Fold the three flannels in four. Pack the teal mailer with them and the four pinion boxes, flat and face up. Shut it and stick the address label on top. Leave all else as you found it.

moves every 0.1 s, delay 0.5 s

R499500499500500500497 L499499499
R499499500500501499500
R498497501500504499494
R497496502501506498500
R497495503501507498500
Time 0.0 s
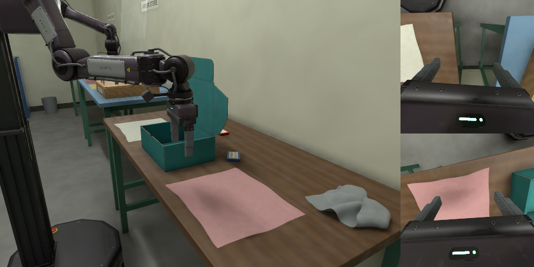C520 R488577426500600500462500592110e404522459 L372567662500600500462500592110e308465647

R497495504501509498497
R498494505501510497493
R497494505501510496500
R497493505501511496497
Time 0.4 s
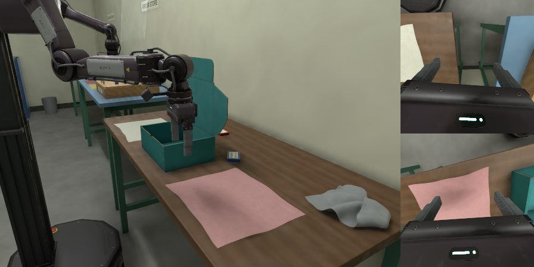C520 R488576427501600500465500594109e403522460 L372567662500600500462500592110e308465647

R497493505501512497500
R496493505502513496497
R496492505502514496500
R496491506502514496497
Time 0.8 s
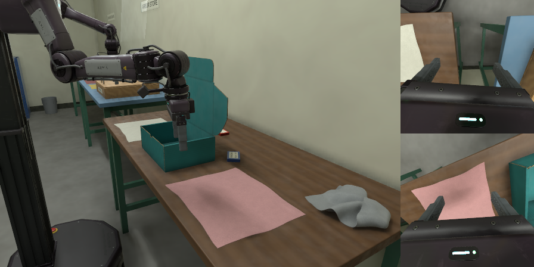C520 R487574429506600501479500598097e401524462 L372567662500600500462500592110e308465647

R496491506501514496500
R496492507501515495497
R496491506502515495500
R496491506502515495497
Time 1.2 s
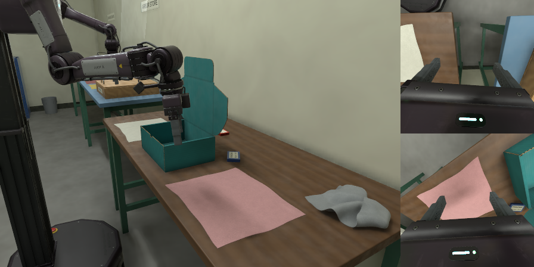C520 R486571431512599501498499600091e397525466 L372567662500600500462500592110e308465647

R496491506501516496500
R495491506502516496497
R496491505502515495500
R496491506502515495497
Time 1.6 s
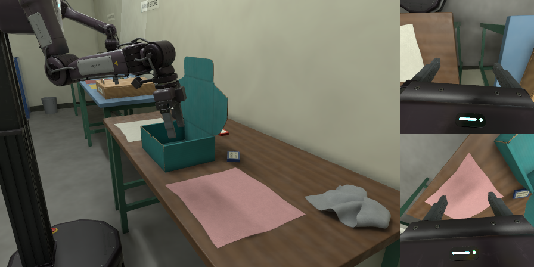C520 R484567435519598500521496598085e392527469 L372567662500600500462500592110e308465647

R496491506501515495500
R496492505501514496496
R496492504502514496500
R496492504502514496497
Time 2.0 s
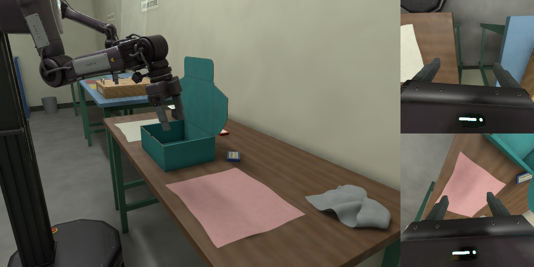C520 R483563438526597497543492590079e387528471 L372567662500600500462500592110e308465647

R496493504501513496500
R496492504501512496497
R496493503501511496500
R497494503501510497497
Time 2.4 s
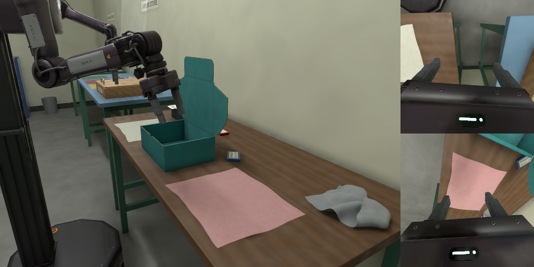C520 R481559441531595492562486577072e382529470 L372567662500600500462500592110e308465647

R497494503502510497500
R497495502501509498497
R498496501501507498500
R498496501501506498500
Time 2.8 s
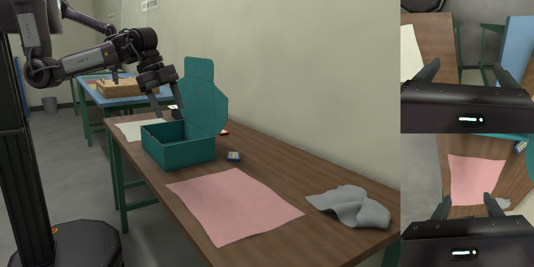C520 R480556443535593487575481563066e377529466 L372567662500600500462500592110e308465647

R498497501501504499500
hold
hold
hold
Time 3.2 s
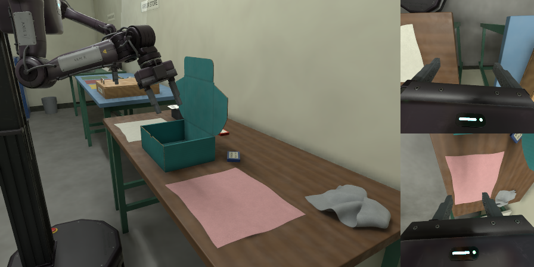C520 R479553445536591483582477552060e375529460 L372567662500600500462500592110e308465647

hold
hold
R499500497
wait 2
R499500499 L499499498500500500496
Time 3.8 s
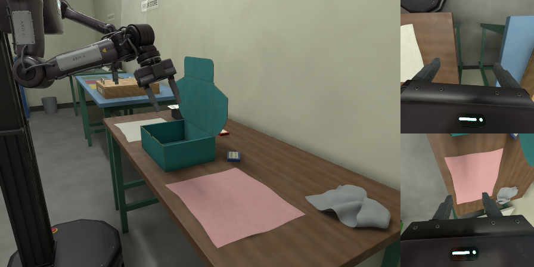C520 R478552445537591482584475547060e375528457 L372567662500600500462500592110e308465647

R496501502 L500500494500502500500
R493503505500500501497 L501501489500505500492
R490505508501501501500 L502502486500507500500
R489506510502501502500 L502502484500508500490
R487506511 L503503481500509500500
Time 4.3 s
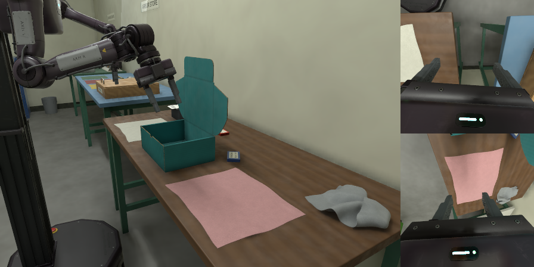C520 R478552445537591482584475548060e375528458 L372567662500600500462500592110e308465647

R486507512501500502500 L504503479500509500496
R484508513501500503500 L504503478501510500500
R483508515502501503497 L504504476501511499496
R482509516502501503500 L504504474500513499500
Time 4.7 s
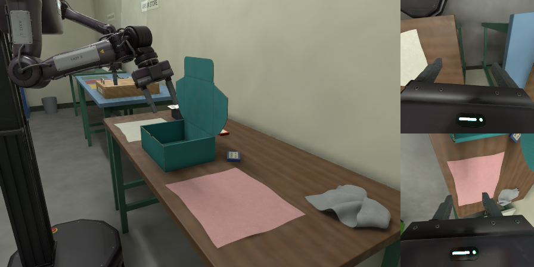C520 R475554448536592483585476547060e372528456 L373568658500600500469500595098e308466647

R481510517502500503500 L504504473500513500495
R480510518502500504500 L505505472500513500500
R480510519502501504500 L506506471500514500496
R480511519502501503500 L506505471500515500500
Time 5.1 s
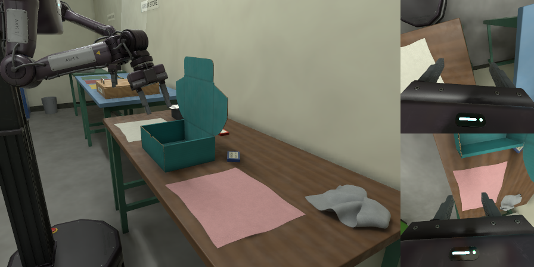C520 R469557455532593484586478546054e368527453 L375570649500600500484500599090e308468646

R479511520502500504497 L506505470500515500496
R478511521503500504500 L505505468500515500500
R477511520503501504500 L506506468500515500496
R477511521502501504495 L506506468500516500500
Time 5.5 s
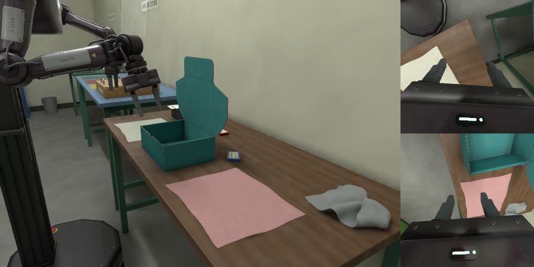C520 R460562463527595486588482545054e364526449 L377572637500600500505500600081e310472646

R478511521502501504500 L506506468500516500496
R478511521502501504500 L506506468500515500500
R478511521502500504500 L506506468500515500496
R478511520502500504500 L506505469500515500500e518514496
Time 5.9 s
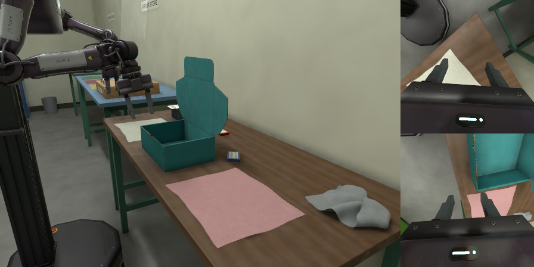C520 R451567473522597489589485543054e362524446 L380575624500600500528500596073e313480644

R478511521503501503497 L506505469500515500496e521509498
R479510520503501503500 L506505471500515500500e521509497
R479510520502500504500 L505506471500514500495e522508497
R479510519502500504500 L504505472500513500500e523507497
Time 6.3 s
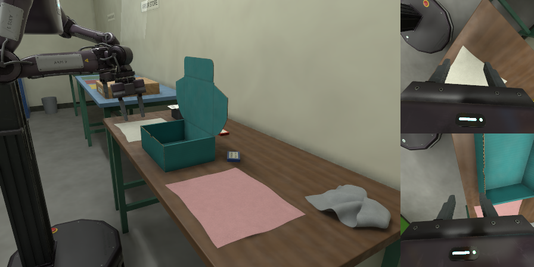C520 R442572483516598491590489541049e361523443 L382578610500600500550500587065e317489641

R481509517502501503500 L505504473500513500496e523506496
R481508517502501503500 L505505474500513500500e523506495
R483508516502500503496 L504505475500512500496e522505495
R484508515501500503500 L504504477500511500500e520506494
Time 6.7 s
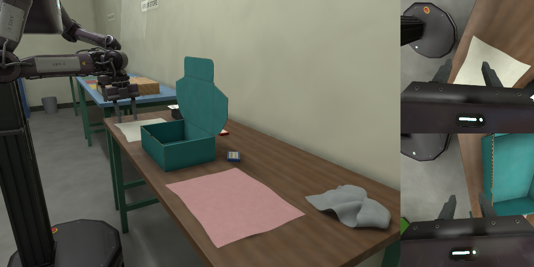C520 R433577492510599495591493540046e359523444 L385581597500600500569500572056e326494639

R485507514501501502495 L504503480500510500496e518505494
R487505512502501502500 L503503482500509500500e516505494
R488505510 L503502483500507499496e515503495
R489505509501500502500 L502502485500506500500e514502496
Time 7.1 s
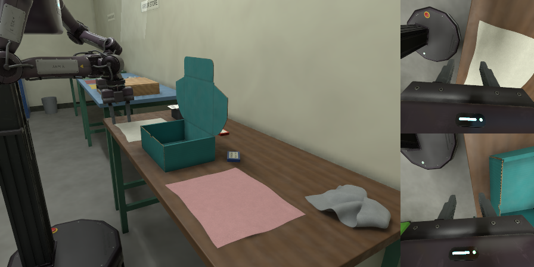C520 R424581500505600497592496539046e359523445 L387583585500600500582500557048e336497637

R491503507 L501502488500506500500e510503495
R495501504 L500501494
hold
hold
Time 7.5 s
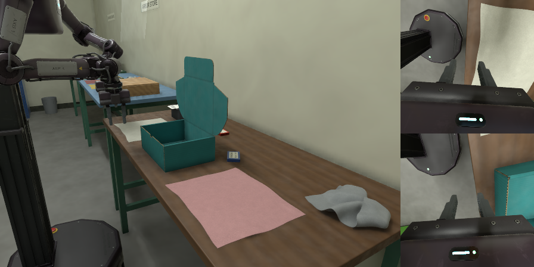C520 R419584507502600499592499538041e358524448 L389585576500600500590500544040e344499634

hold
hold
L499499499
R499500500
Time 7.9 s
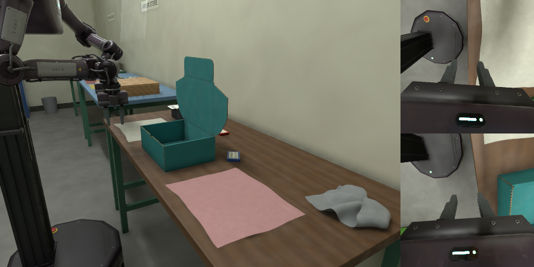C520 R416586509500600500592500538041e357524449 L390586573500600500592500538040e349500632

L499499499
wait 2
B503503503
B510513511
R500499501 B519526521
B525536529
B527539531
B524534528
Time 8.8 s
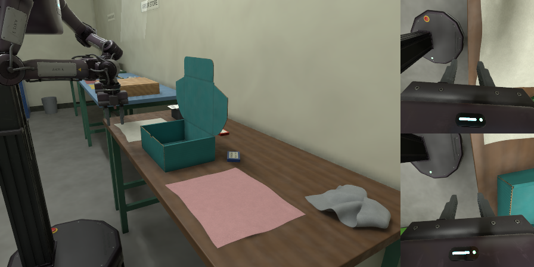C520 R416586510500600500592500538041e357524449 L389585573500600500592500539040e348500632

B517524519
B507510508
hold
hold
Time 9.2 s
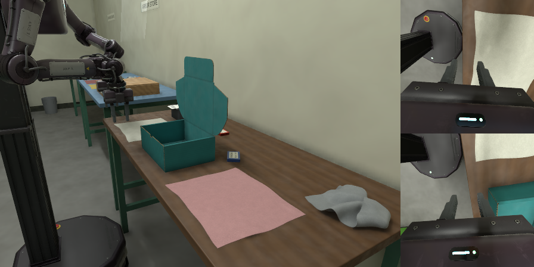C520 R419585525500600501590499544041e364524462 L389585586500600501590499544040e344500645

hold
hold
hold
hold
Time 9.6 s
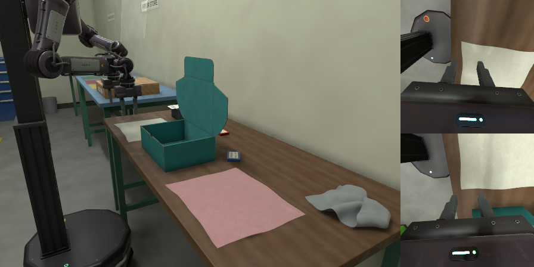C520 R421585546500600499587500549041e369524477 L387586606500600499587500549040e340501658

hold
hold
hold
R500506500 L500506499
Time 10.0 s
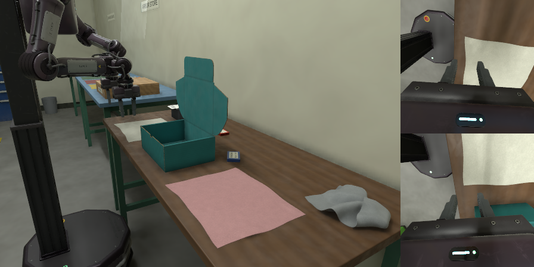C520 R421585542500600500587500549041e370524476 L387585602500600500587500549040e340500657

R500514504 L502514502
R500520506 L502520503
R500524506 L501524503
R499527505 L501527501
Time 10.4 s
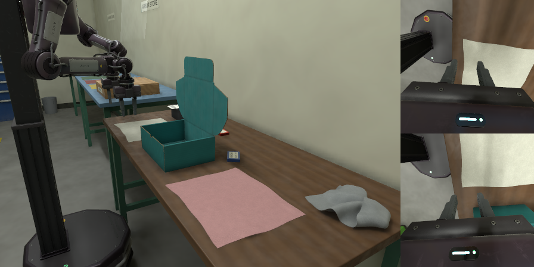C520 R421585544500600500587500549041e370524477 L387585603500600500587500549040e340500658

R499528505 L502528501
R500527505 L502527501
R500525505 L501525501
R499521503501500500500 L501520500
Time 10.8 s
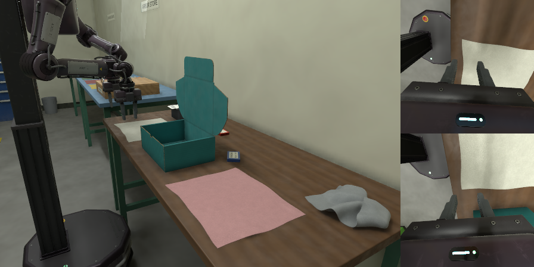C520 R421591545500600500587500549041e365525482 L388591604500600500587500549040e339502657

R499516501 L501515500
R499511500 L500511499
R500507499e503501500 L499507499
R500505499e504501496 L499505499
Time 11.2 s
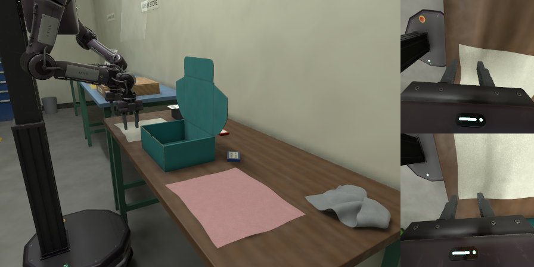C520 R421604548500600500587500549041e358525494 L389604605500600500587500549040e339505654

R500504499e503501498 L500504499
R500504499 L500504499
R500504499 L500503500
R499502500 L500502499
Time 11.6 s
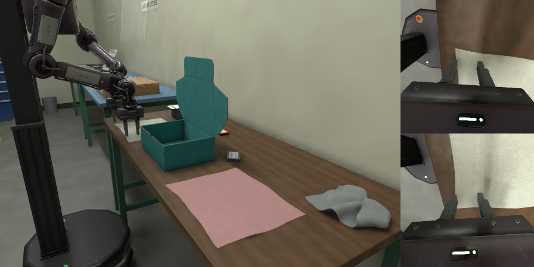C520 R421611549500600500587500549041e356525500 L390611605500600500587500549040e340507652

R499501499 L499502499
R500501499 L499501499
hold
hold
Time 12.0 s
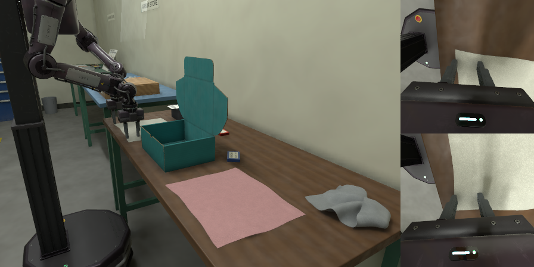C520 R421614549500600500587500549041e357525499 L390614605500600500587500549040e340507651

hold
R500500499 L500500500
R500501499 L501501500
R500502500 L501501500
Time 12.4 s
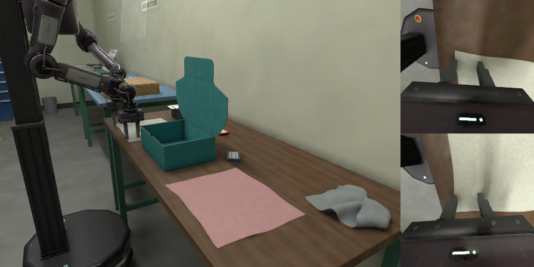C520 R421615549500600500587500549041e357525500 L390615605500600500587500549040e340508651

R501502500 L501501500
R501501500500500500497 L501502500
R501502500500500500509e504502497 L501502500
hold
R500502499 L501501500
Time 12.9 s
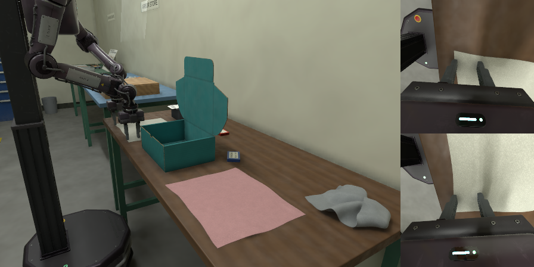C520 R421615549500600500587500549041e357525500 L390615605500600500587500549040e340508651

hold
hold
hold
hold
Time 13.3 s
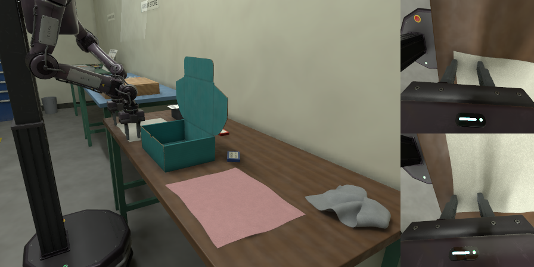C520 R422615550500600500587500549038e358525500 L390615606500600500587500549040e341508651

R499502499500500499494 L500501500500500500494
hold
hold
hold
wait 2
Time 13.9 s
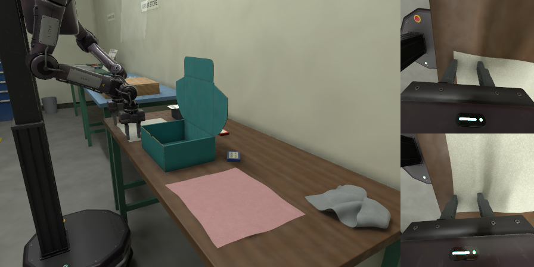C520 R422615550500600500587500549040e358525500 L391615606500600500587500549040e341508651

R499502499500500500495 L499501499501500500495
hold
hold
hold
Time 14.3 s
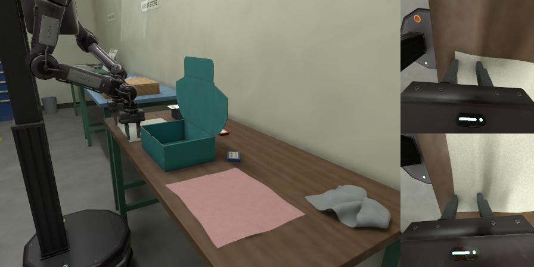C520 R422615550500600500587500549035e358525499 L391615606500600500587500549034e341508651

R499502498501500500494 L499501499500500500495
hold
hold
hold
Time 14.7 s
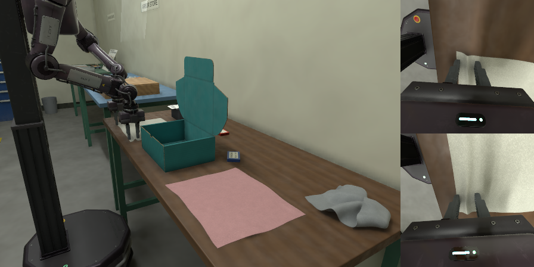C520 R422615550500600500587500549030e358526499 L391615606500600501587500549029e341508651

R499502499500500500495 L500501499500500500495
hold
hold
hold
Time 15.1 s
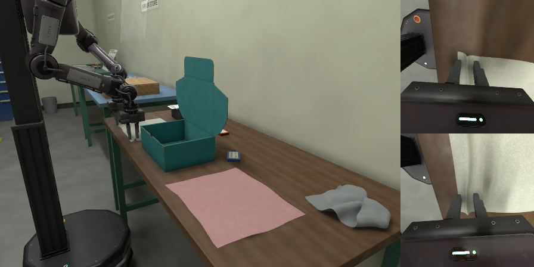C520 R422615550500600501587500549024e358525500 L391615606500600501587500549025e341508651

R499502499500500500495 L499501499500500500495
hold
hold
hold
R499502499500500500495 L499501499500500500495
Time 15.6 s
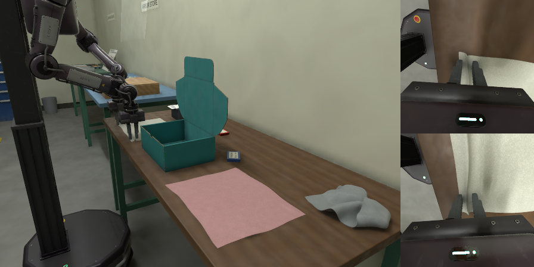C520 R422615550500600500587500549019e358525500 L391615606500600500587500549020e341508651

hold
hold
hold
R500502499500500499497 L499501499500499500497
hold
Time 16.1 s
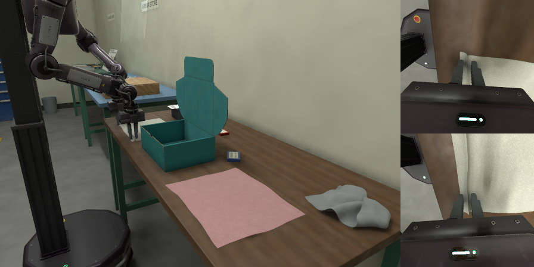C520 R422615550500600500587500549010e358525500 L391615606500600500587500549010e341508651

R499502498 L499501499500500500500
hold
R499502499500500500495 L499501499500500500495
hold
hold
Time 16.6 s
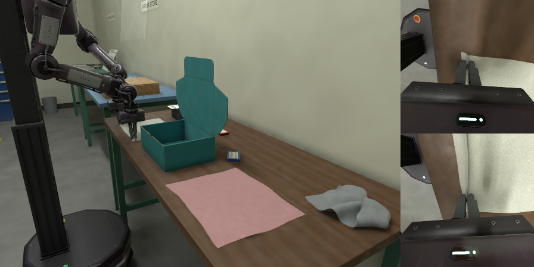C520 R422615550500600500587500549005e358525499 L391615606500600500587500549005e341508651

hold
hold
hold
hold
hold
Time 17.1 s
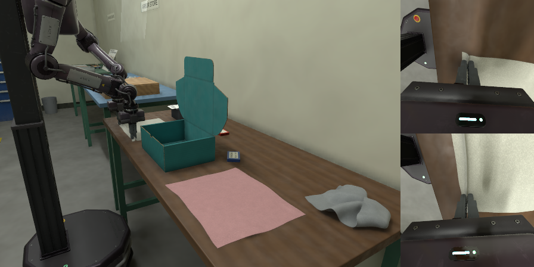C520 R422615550500600500587500549002e358525499 L391615606500600500587500549002e341508651

R497499497 L497498498
R495495496 L495495496
R493491495 L493491495
R491489495 L491488495
R491489494 L490488494
R492490494 L490490494
R492491494 L491492495e499496503
R491492495 L492493494
R490494494 L491493494
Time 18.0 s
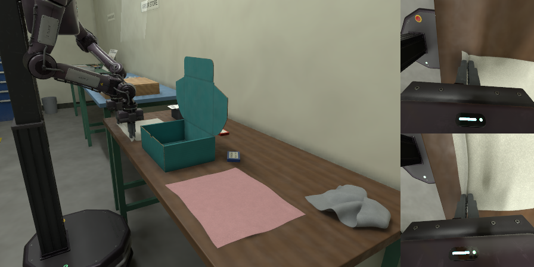C520 R420613549500600500587500549002e356525497 L389613605500600500587500549002e340508651

R490494494 L489493494
R490493493 L489493494
R490493493 L490494493
R490495494 L490494493
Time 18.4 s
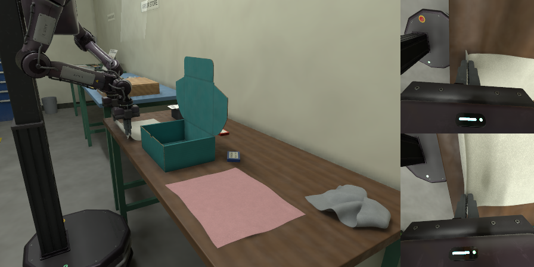C520 R417609546501600500587499549002e354523493 L385609603500600500587500549002e337506653

R491495494 L491494494
R492495494 L492495495
R492496495 L493496495
R494497496 L494497496
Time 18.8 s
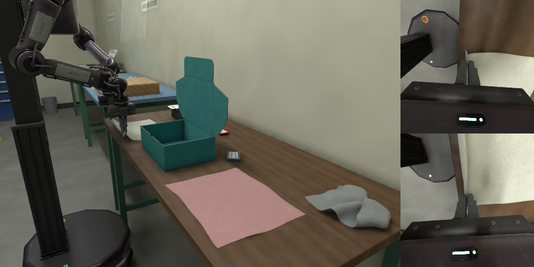C520 R412606544500600500587500549002e351521489 L381606601500600500587500549002e335505654

R495498496 L495497496
hold
R499499499 L498499499
hold
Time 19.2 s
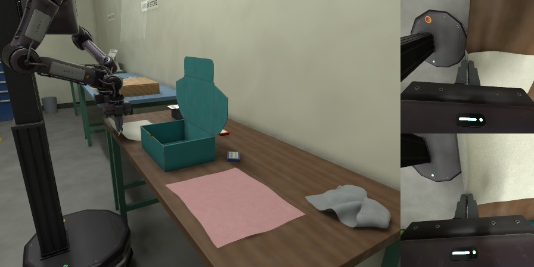C520 R408603542500600500587500549002e349519485 L377603598500600500587500549002e333505655

hold
hold
R504498501500500501500 L504498501500500501500
R508495503499500501500 L508496503499500502500
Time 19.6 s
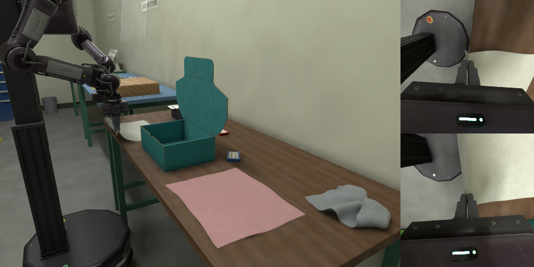C520 R406603541500600500587500549002e348518484 L375602597500600500587500549002e332505655

R512494504497500502500 L513494505499500502500
R515494505497500502500 L516492506499500502500
R517493507497500502500 L517492507498500503500
R517492508496500503500 L517493508498500504500
R517494507496500503500 L517494508498500504500
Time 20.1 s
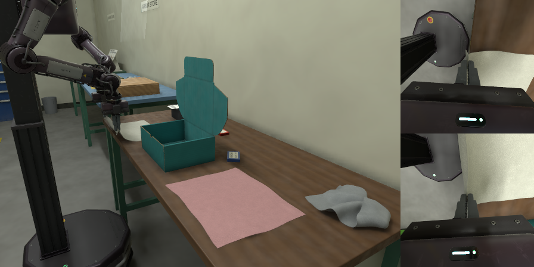C520 R407602541500600500587500549002e349519484 L375602597500600500587500549002e332505655

R517496507496501503500 L516496508498500504500
R516498508496501503500 L515498507498500504500
R515500508495500503500 L513500507498500505500
R514503509495500503500 L513502507497500505500
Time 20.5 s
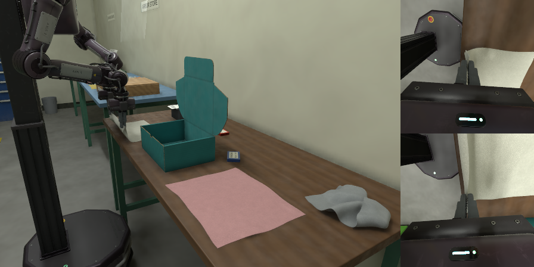C520 R414599544497600496587505549002e361524483 L382599600496600498587505549002e337505654

R515504508494501504500 L514504507497500505500e521495497
R515504508494501504500 L513505508497500506500e526491498
R514505508494500504500 L513505507497500506500e526491497
R512506508495500504500 L512506506497500505500e524493495
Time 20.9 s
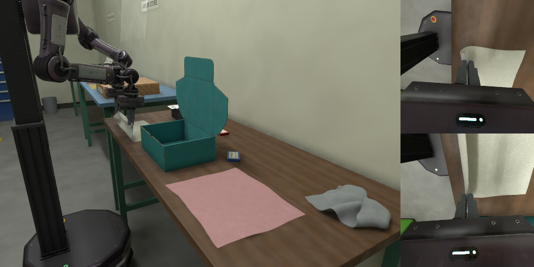C520 R422598548492599489587512548002e375528487 L390597604490599494586512549002e343505653

R511506507495501503500 L510506506497500505500e521496492
R510506505496501503500 L509506506498500504500
R510507505496501502500 L509507505498500503500
R509509505496501502500 L509508505498500503500
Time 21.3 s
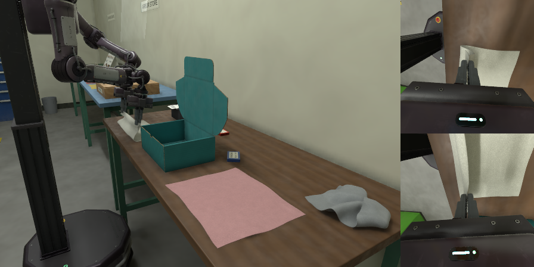C520 R428599552486597480586521545002e386529495 L396599607481598490585521548002e353503651

R509510505497501502500 L509510505498500503500
R509510505497500502500 L508511504498500503500
R509510504497500502500 L507511504499500503500
R507510503497501502500 L507510504499500503500
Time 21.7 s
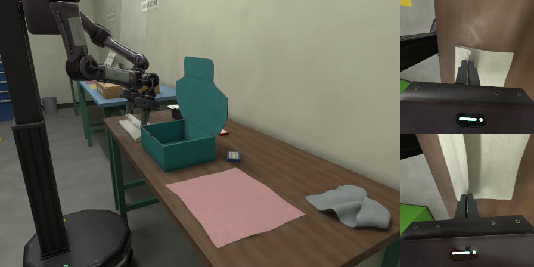C520 R434602555481594473585530543002e392529504 L401602610474595486583530547002e361501648

R505509503498501501500 L506509503499500502500
R504507502498500501500 L505507502499500502500
R503505501 L503505502
R502502501 L501502501
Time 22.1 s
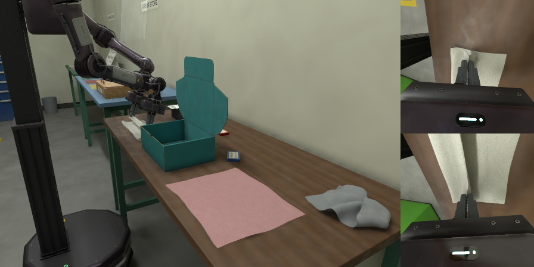C520 R438607557477592468585535540002e397527514 L406607613469593482581536546002e368502642

hold
hold
hold
hold
